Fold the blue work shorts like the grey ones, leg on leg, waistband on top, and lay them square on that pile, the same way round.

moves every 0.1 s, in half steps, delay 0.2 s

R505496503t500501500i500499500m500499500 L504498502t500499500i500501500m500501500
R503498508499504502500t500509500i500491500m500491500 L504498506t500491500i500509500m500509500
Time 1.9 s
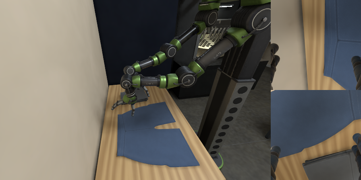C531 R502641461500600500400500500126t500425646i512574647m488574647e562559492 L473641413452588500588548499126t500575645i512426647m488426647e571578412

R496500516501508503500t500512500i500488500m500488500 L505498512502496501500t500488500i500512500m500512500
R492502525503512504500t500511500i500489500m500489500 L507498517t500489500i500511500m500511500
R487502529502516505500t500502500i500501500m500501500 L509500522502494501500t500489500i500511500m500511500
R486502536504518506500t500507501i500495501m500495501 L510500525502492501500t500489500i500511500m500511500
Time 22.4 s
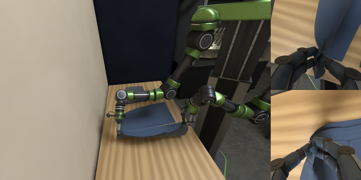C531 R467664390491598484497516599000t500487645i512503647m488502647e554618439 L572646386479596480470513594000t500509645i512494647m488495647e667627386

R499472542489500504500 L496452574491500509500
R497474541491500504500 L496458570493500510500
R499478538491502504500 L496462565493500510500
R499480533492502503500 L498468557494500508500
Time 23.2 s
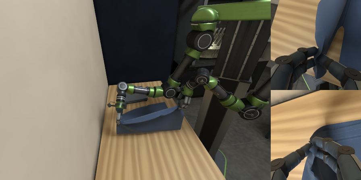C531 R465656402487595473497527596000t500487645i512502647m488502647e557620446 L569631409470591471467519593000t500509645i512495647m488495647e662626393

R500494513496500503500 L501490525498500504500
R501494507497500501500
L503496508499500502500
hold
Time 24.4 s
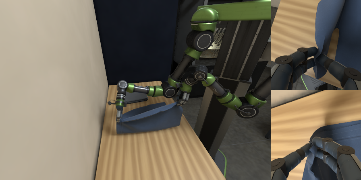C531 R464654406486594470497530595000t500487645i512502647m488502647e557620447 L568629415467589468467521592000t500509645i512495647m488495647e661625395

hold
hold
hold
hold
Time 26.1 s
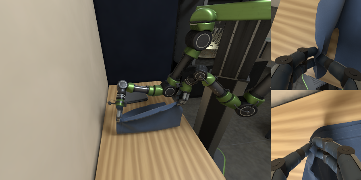C531 R464654406486594470497530595000t500487645i512502647m488502647e557620450 L569629415467589468466521592000t500509645i512495647m488495647e661625399

R505496478 L506498476 B492493501
R504496475 L506498474 B492493501
R505498473 L506498471500502500500 B491492501
R506498471 L505498469 B491492501
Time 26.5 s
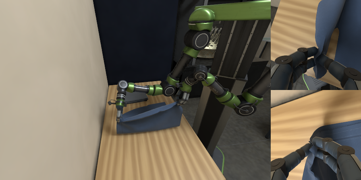C531 R465654406486595470497530596000t500487645i512502647m488502647e557620453 L569629416467589468466521592000t500509645i512495647m488495647e662626402

R506498471 L506498470 B490492501
R505498469 L507498468 B490492501
R505498469499502502500 L508498466 B489491501
R506496467 L506498465 B489490501
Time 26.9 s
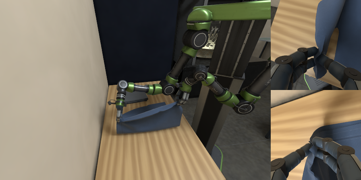C531 R465654407486595470497529596000t500487645i512502647m488502647e556620456 L568629416467589468467521592000t500509644i512495647m488495647e662626406

R506498467 L506500462 B489490502
R504498466 L506498462 B489490502
R506498462 L507498461 B488490501
R507496461 L508498462499502502500 B488490501
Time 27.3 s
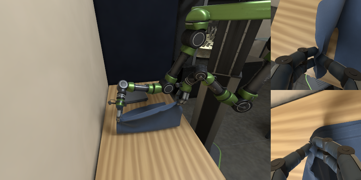C531 R465654407486594470497530595000t500487645i512502647m488502647e555620461 L568629416467589468466521592000t500509644i512495647m488495647e662626410

R507496463500502500500 L509498460 B488490502
R506496462 L507498459 B487489502
R506496462 L507498456 B487489501
R506498462 L507498459 B487489501
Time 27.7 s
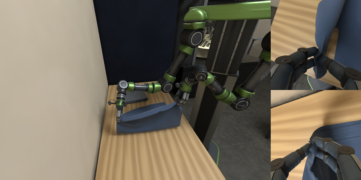C531 R465654407486594470497530595000t500487645i512502647m488502647e554619465 L569629416467589468466521592000t500509644i512495647m488495647e663626416

R507498461 L507498459 B487489502
R506498458 L508498457 B487489502
R507496459499502502500 L507498456500502500500 B487489501
R507498459 L507498456 B487489501
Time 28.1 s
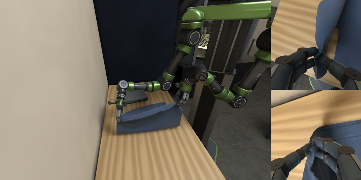C531 R465654407486595470497529596000t500487645i512502647m488502647e553619470 L569629416467589468466521592000t500509644i512495647m488495647e663627421

R507498461 L507498456 B487489502
R505498460 L507498459 B487489502
R505496460 L508498457 B487489502
R507496461 L507498459 B487489502
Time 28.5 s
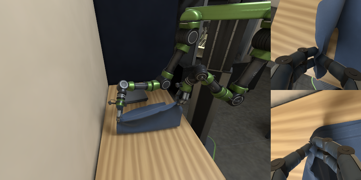C531 R465655407486594470497530595000t500487645i512502647m488502647e551618474 L569629416467589468467521592000t500509645i512495647m488495647e662626427

R507498461500502500500 L507498459 B488489501
R506498462 L507498459 B488489501
R506496462 L507498459500502500500 B488490502
R506496462 L507498459 B488490502
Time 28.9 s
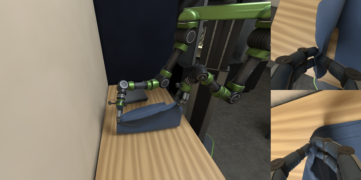C531 R465654407486594470497530595000t500487645i512502647m488502647e549617478 L569629416467589468466521592000t500509644i512495647m488495647e662626433

R507496463 L507498461 B488490501
R506498465 L506498462 B488490501
R506498467 L507498463 B489490501
R506498467 L506498465 B490491501
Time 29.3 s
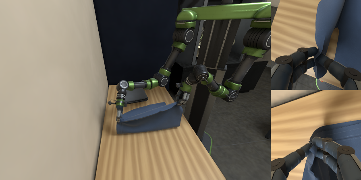C531 R465654406486594470497529596000t500487645i512502647m488502647e548615482 L569629416467589468467520592000t500509645i512495647m488495647e660626438

R506496467500502500500 L506498465 B490491501
R505498469 L506498465 B490492502
R506496471 L507498468499502502500 B490492502
R506496471 L508498471 B491492501
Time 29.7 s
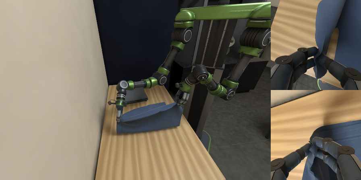C531 R465655407486595470497529596000t500487645i512502647m488502647e546614485 L569629416467589468466521592000t500509645i512495647m488495647e659626442

R505496473 L507498472 B492493501
R504498475 L505498473 B492493501
R506498476 L505498473 B492493501
R506498479 L506498476 B493494501
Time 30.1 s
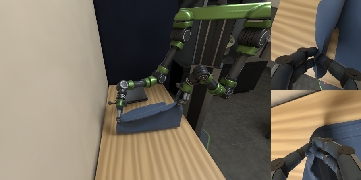C531 R465654406486595470497529596000t500487645i512502647m488502647e544613487 L569629415467589468466521592000t500509645i512495647m488495647e658626446

R505496480 L505498480 B494495500
R505496482 L505498480 B494495500
R502496483499502502500 L505498482 B495496501
R503498486 L505498485 B495496501
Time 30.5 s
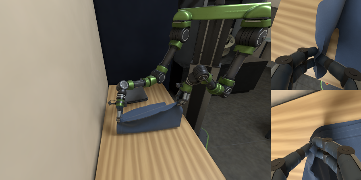C531 R465655406486595470497529596000t500487645i512502647m488502647e543612489 L569629415467589468466521592000t500509645i512495647m488495647e657625449

R505498487 L505498487 B496496500
R504498488 L505498489 B497497500
L505498491 B497498501
R504498493 L505498491 B497498501
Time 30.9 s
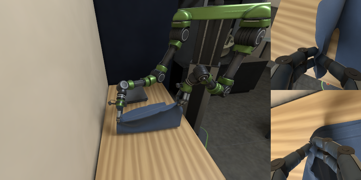C531 R465654406486594470497530595000t500487645i512502647m488502647e542611490 L569629415467589468466521592000t500509645i512495647m488495647e656625451

R504496496
R504496497 L504496497
hold
hold
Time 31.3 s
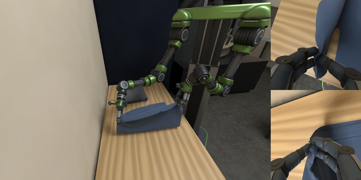C531 R465654406486594470497530595000t500487645i512502647m488502647e542610491 L569629415467589468466521592000t500509645i512495647m488495647e656625451

hold
L504498502
hold
hold
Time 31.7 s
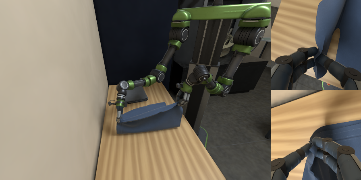C531 R465654405486594470497530595000t500487645i512502647m488502647e542610491 L569629414467589468466521592000t500509645i512495647m488495647e656625451

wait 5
R503496504 L504496506
R502494505497500501500 L504492511497502501500
R502492510 L503490517496502503500
R502492514495502502500 L502490523496500504500
R501492516494502504500 L502490528495500506500
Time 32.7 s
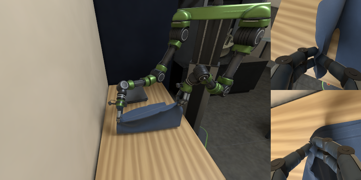C531 R465654405486594470497530595000t500487645i512502647m488502647e542611491 L569629415467589468466521592000t500509645i512495647m488495647e656625451

R502492519494502504500 L500490531495500506500
R501492516492500503500 L501492530495500506500
R501494516492500503500 L502494528493500505500
R500498518491500500500 L501498530491500504500
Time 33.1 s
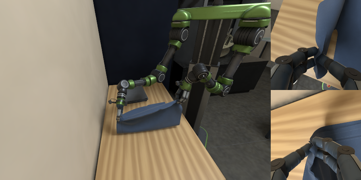C531 R465654407484593468497532595000t500487645i512502647m488502647e544612493 L569627418465587465466522591000t500509644i512495647m488495647e657625453

R499498520491502500500 L501500534492500503500
R499502524491502500500 L499506542491500500500
R501504530489500499500 L497510550491500500500
R498508535489500499500 L496516561491500500500
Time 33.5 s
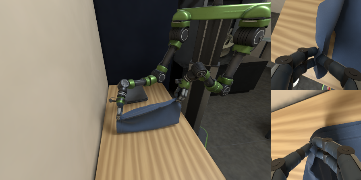C531 R464653410484592463497537593000t500487645i512502647m488502646e545614496 L568627423463585462465525590000t500509644i512495647m488495647e660626456

R498510539489500499500 L496522570489502499500
R498514544489500499500 L494528578489502499500
R496518547489500499500 L494536582489500499500
R495520549489500499500 L494542587489500499500
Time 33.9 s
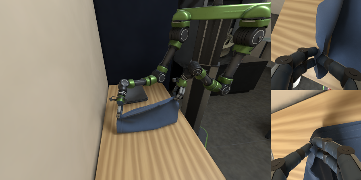C531 R464654415484590458498542591000t500487645i512502647m488502646e547616500 L567629431463583458465530589000t500509644i512495647m488495647e662627460

R497526550489500499500 L493548589488500501500
R497528550489500499500 L493552589488500501500
R497530550487500498500 L493558589491502500500
R497532550487500498500 L494560587491502500500
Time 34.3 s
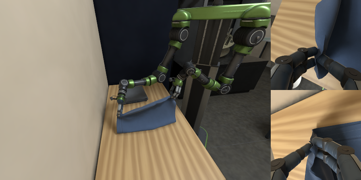C531 R463658423485587452498548588000t500487645i512502646m488502646e548618504 L565636446464580452466537586000t500509644i512495647m488495647e666628464

R496532547489500499500 L494562582491502500500
R495534545489500499500 L496564579491500500500
R496534543489502499500 L496564574491500500500
R498534539489502499500 L496564570491500500500
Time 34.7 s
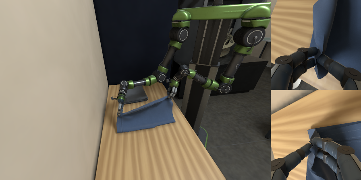C531 R462662430486584447498553585000t500487645i512502646m488502646e550620509 L564644458464577448466542584000t500509644i512495647m488495647e669628466

R497532537491502500500 L494560564491502500500
R499530533491500500500 L496558556491502500500
R499528529491500500500 L497554550
R499524524 L498550544494500499500
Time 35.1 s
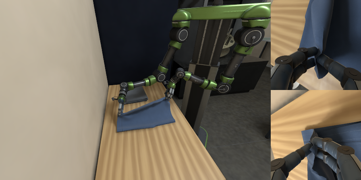C531 R461669437486580442499559581000t500487645i512502646m488502646e550620511 L562656471465574443466547582000t500509644i512495647m488495647e669628468

R498522521494500499500 L499546538494500499500
R500518518494500499500 L500540531
R501516516494500499500 L500534527496500500500
R501514512496500500500 L500528522496500500500
